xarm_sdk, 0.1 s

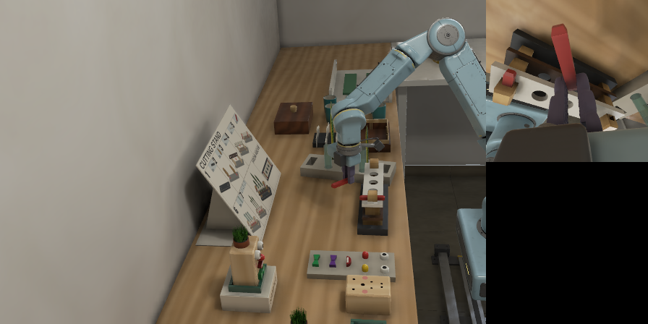R 494 -26 131, 0 0 -100, 64 -77 0, 11. Camera 439 1421 959, 22 -86 -46, -98 -19 -11
arm.set_servo_cartesian([493.7, -26.4, 130.8, 179.8, 0.2, 40.1])
arm.set_gripper_position(126)

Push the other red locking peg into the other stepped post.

arm.set_servo_cartesian([460.2, -62.2, 144.8, 179.9, 0.7, 31.1])
arm.set_gripper_position(76)
